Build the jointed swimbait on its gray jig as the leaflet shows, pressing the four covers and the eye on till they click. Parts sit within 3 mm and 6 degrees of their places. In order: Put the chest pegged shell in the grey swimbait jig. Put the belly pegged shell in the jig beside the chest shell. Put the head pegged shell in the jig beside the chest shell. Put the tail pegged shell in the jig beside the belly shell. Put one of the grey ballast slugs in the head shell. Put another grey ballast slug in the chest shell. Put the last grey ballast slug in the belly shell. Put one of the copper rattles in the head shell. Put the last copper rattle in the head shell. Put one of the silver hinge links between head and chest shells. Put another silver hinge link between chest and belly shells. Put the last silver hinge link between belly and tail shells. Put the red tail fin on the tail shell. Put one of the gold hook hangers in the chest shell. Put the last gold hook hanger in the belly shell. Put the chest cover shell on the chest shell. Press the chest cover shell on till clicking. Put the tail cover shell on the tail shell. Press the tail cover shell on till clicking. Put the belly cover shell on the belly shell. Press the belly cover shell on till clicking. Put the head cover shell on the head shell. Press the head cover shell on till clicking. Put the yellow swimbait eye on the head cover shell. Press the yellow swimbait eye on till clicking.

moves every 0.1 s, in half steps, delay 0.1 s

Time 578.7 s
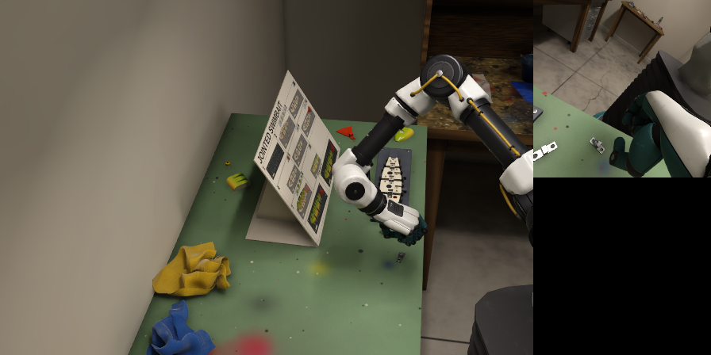C539 R564787544514599509594490466012t517528607i518566608m507544574r490540566l478539560e586694570

R490530496514538502500
R494542497509522503500
R499532499504508501500
hold
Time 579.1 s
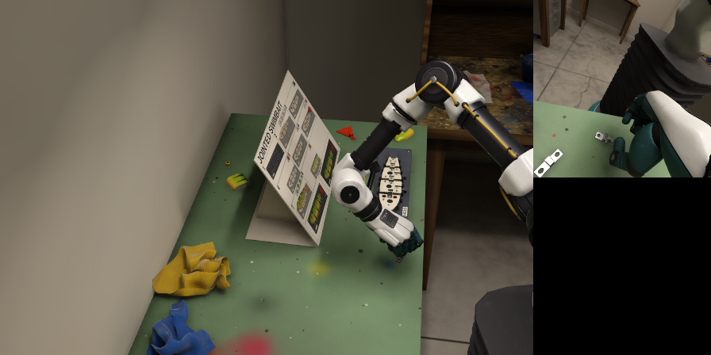C539 R563795544515598514585494448012t517528607i518566608m507544574r490540566l478539560e583697570

hold
R503496497
hold
R506506503500502500500
